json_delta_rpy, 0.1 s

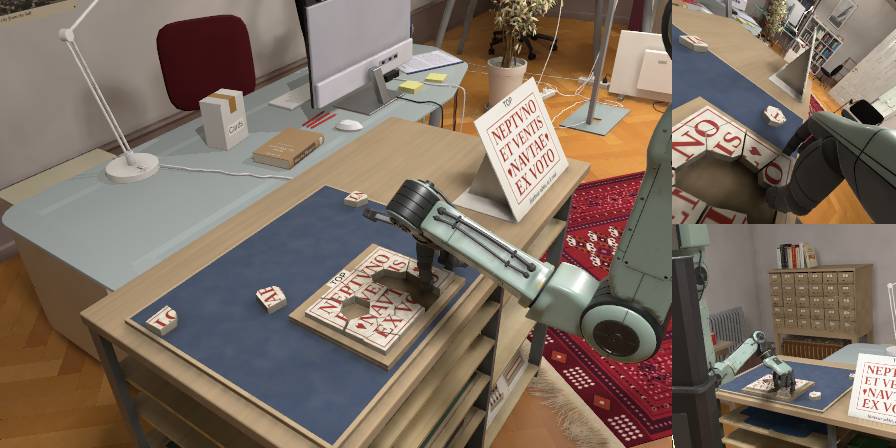R 384 -241 50, 0 -1 -100, -40 -92 1, 35, tips 20 20 148, 20 93 150, 8 54 76, -13 52 67. Base. Camera 275 681 777, 27 -79 -55, -96 -29 -5

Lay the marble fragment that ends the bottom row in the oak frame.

{"arm": {"position": {"x": 0.1, "y": -0.1, "z": -1.0}, "grip": 0.17}}
